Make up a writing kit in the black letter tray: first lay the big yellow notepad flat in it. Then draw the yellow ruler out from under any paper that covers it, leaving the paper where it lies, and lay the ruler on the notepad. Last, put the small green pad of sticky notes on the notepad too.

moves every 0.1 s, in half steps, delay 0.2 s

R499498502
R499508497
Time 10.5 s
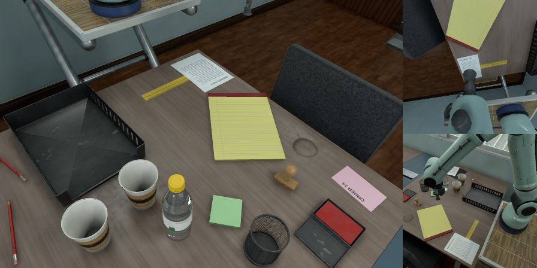C548 R532587436500600500424500435040e476474477

R502526492500502500500
R503550484500504500500
R507572477500506500500
R509590469500508500500
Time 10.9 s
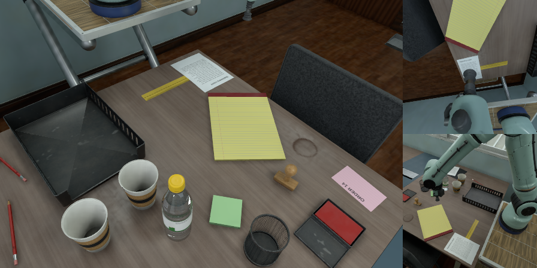C548 R533590435500600500423500436040e478476476

R510598465498508499500
R508598466498508499500
R510598467501508498500
R509600464501508498500
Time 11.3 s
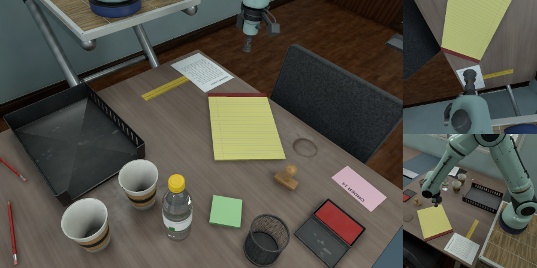C548 R535612428499600500420499440040e491486468

R509600464498508499500
R509596469498508499500
R508588470500508500500
R506570474500506500500
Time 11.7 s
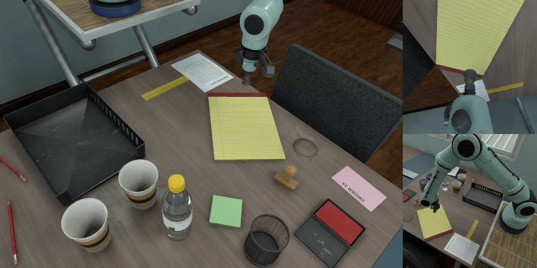C548 R538635420500600500416500445040e504503458

R504550482
R503530490498502499500
R500516496
R501506498
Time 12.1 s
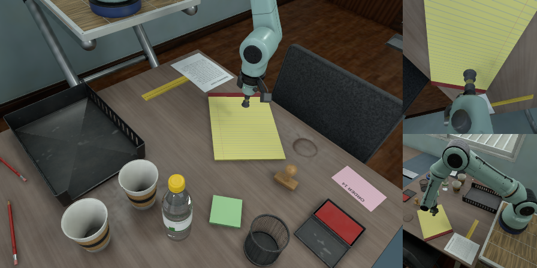C548 R539649415499600500414500449040e511517451

hold
hold
hold
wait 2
R497496501
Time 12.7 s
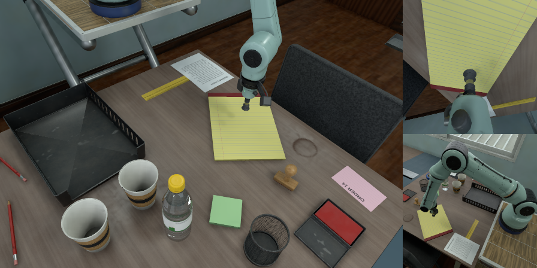C548 R539651414500600500414500449040e512519450

hold
R499496502
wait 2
R497512501
R499528502
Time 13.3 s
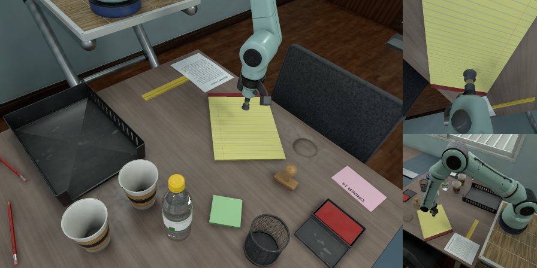C548 R539650414500600500414500449040e512519450

R500546500
R500558500501500498460
R500554500
R499542502
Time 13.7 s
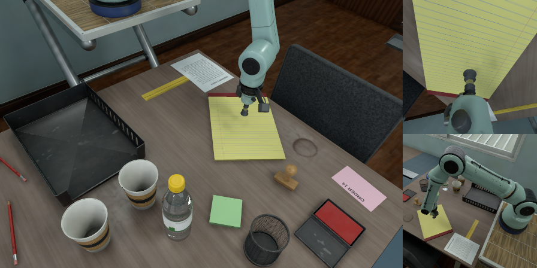C548 R539657414499600500414500449040e514524449

R499528502
R499516502
hold
hold
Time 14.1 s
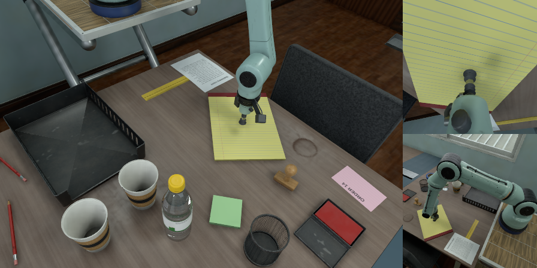C548 R539667414500600500414500449000e516532447

R499488502
R499466502
R500434500
R500410500
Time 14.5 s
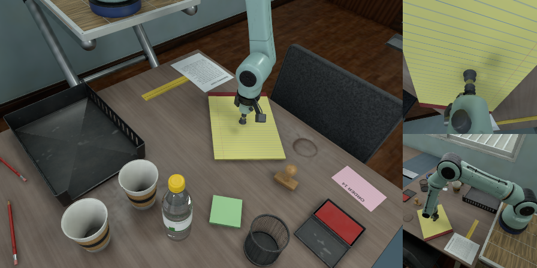C548 R539665414500600500414500449000e516532447

R497400501
R496402500
R478416496499498502500
R457434492499494502500
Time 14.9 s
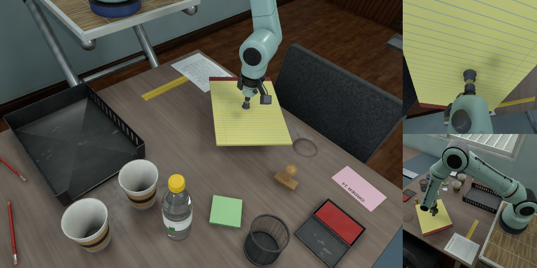C548 R539647414500600500414500449000e511518450

R455460491500492500500
R463484493
R473496496500498500500
R483496498500498500500
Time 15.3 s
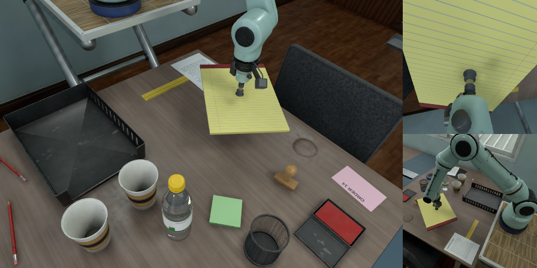C548 R531636412500600500416500445000e503506451

R494496499500498500500
R497496501
hold
hold
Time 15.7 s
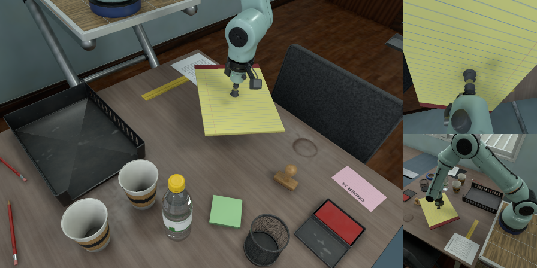C548 R528636412500600500417500444000e501505450

R481496497500498500500
R459496493500494500500
R433496487500490500500
R412496484500486500500
R398496481500484500500
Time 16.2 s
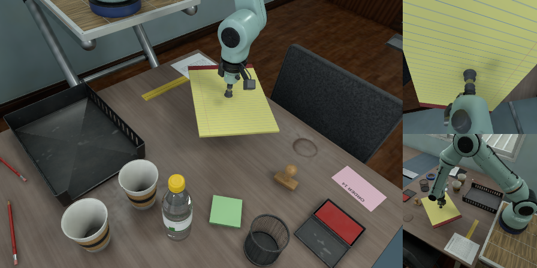C548 R522636410500600500419500441000e499504448

R393496481500484500500
R392496480500484500500
R390496479500484500500
R390496479500484500500
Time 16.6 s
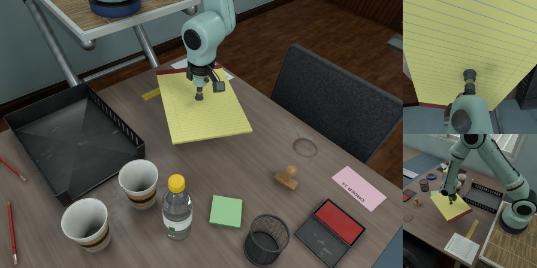C548 R503636407500600500426500433000e489500441

R393496478500484500500
R393496478500484500500
R392496480499484502500
R392496480499484502500
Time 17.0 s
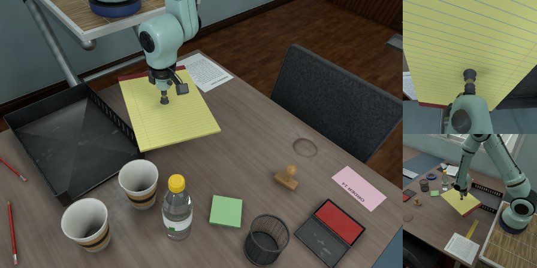C548 R476636401500600500436500423000e475497432

R392496480500484500500
R392496480500484500500
R393496481500484500500
R393496481500484500500
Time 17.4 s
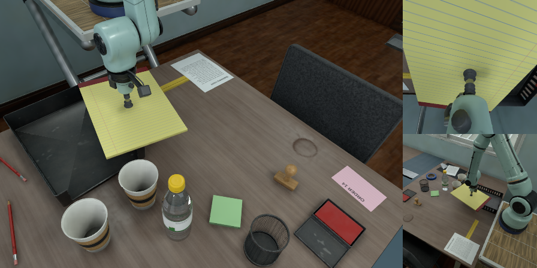C548 R455636397500600500446500416000e458496424

R392496480500484500500
R393496478500484500500
R398498481499486502500
R422518486497490501500
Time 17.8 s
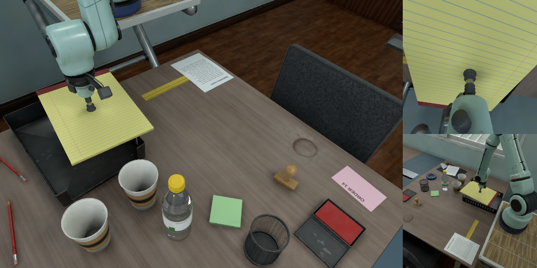C548 R428636391500600501458501409000e438496419

R453538492498492499500
R479542497
R493536501
R501524503
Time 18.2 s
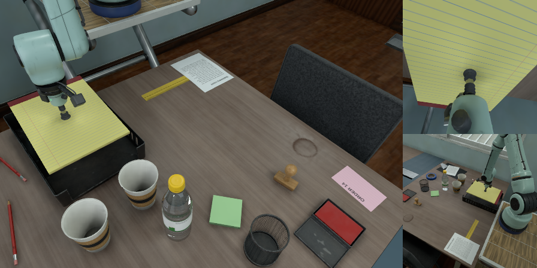C548 R413642388500600500466500406000e424500415

R502512501
R502502501
hold
hold
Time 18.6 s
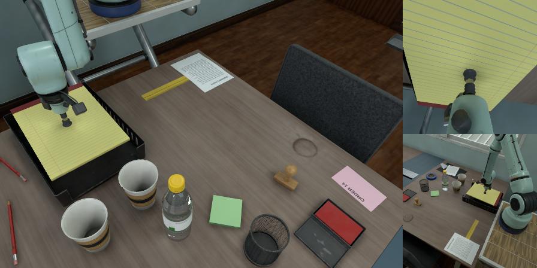C548 R413647388500600500466500406000e426506411

R499496502
R499498502
R499510502500496500500
R500524504500492500500
R500542504500494500500
R501556503
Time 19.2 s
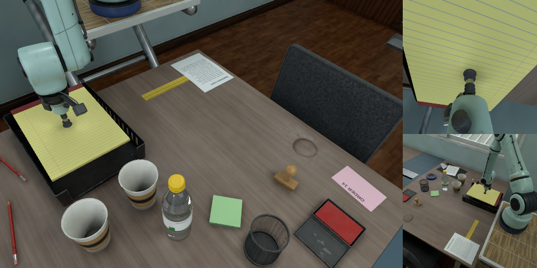C548 R413649388500600500467500406000e427508410

R499554502
R499544502
R499530502
R499518502
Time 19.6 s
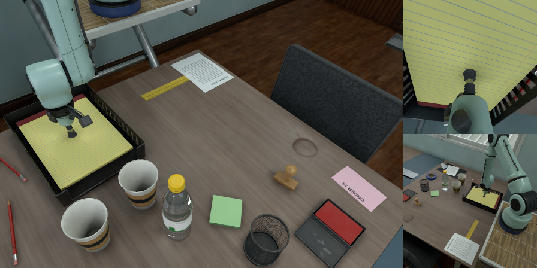C548 R413659389500600500469500405000e430519403

R502508501
R502506501500500500530
hold
hold
